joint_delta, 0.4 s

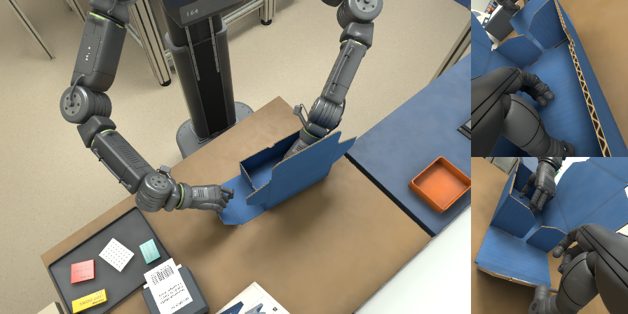R joints 40 46 -46 76 105 -59 -69, 546 -216 62, 9 24 -97, 31 92 25, 26, tips 14 14 89, 13 68 92, 5 37 63, -8 34 55, -18 33 50. L joints 66 28 -95 78 88 -35 -26, 530 23 14, 1 0 -100, -34 94 -1, 57, tips 12 -1 104, 19 -71 105, 5 -69 104, -8 -34 54, -18 -33 49. Torso joints 802. Base. Camera 892 -281 938, -45 17 -88, 45 89 -6

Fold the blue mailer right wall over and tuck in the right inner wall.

R550472439506423453540503t502496500i500500500m499500500r500500501l501500500 L488490498480508502481496t501494500i501499501m500496501r500500500l499500499 T498 B500500500
